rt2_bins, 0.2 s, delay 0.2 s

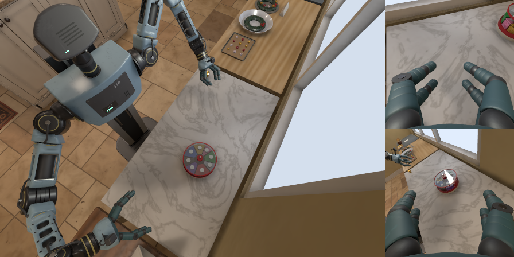R 534 -240 298, 16 84 -53, 89 -35 -30, 112, tips 19 -66 131, 19 66 131, -19 66 131, -19 -66 131. L 320 470 141, 73 -13 -67, -17 -99 1, 46, tips 19 31 131, 19 -31 131, -19 -31 131, -19 31 131. Base. Camera 647 -96 946, -25 30 -92, 75 66 1

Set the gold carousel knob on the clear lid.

0 127 128 128 128 128 128 0 128 128 128 128 128 128 128 128 128 128 128 128 105 149 121 128 128 145 150 128 128 128 128 128 128 128 128 128 128 128 128 128 128 128
